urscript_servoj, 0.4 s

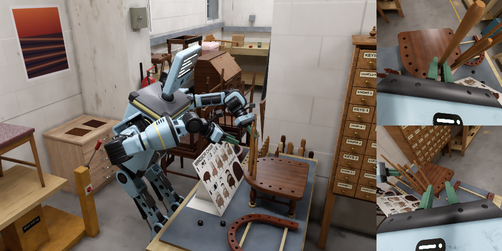R joints 149 69 -100 105 -71 47 -2, 578 -280 1205, 67 55 -50, 63 -77 -1, 30. L joints 122 28 -81 104 -122 69 55, 608 24 1101, 69 -34 -64, -44 -90 0, 9. Torso joints 407. Base. Camera 890 -1379 1755, -40 83 -39, 91 42 -2
servoj([2.5955, 1.1996, -1.7391, 1.8356, -1.2449, 0.8142, -0.0278]) # right
rq_move(186) # right
servoj([2.1364, 0.4901, -1.4115, 1.8186, -2.1257, 1.1987, 0.9637]) # left
rq_move(234) # left
set_torso([0.407])
set_base([0.000, 0.000, 0.0000])

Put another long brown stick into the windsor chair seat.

servoj([2.1273, 0.4849, -1.4185, 1.8151, -2.1366, 1.2030, 0.9720]) # left
rq_move(254) # left
set_base([0.000, 0.000, 0.0001])
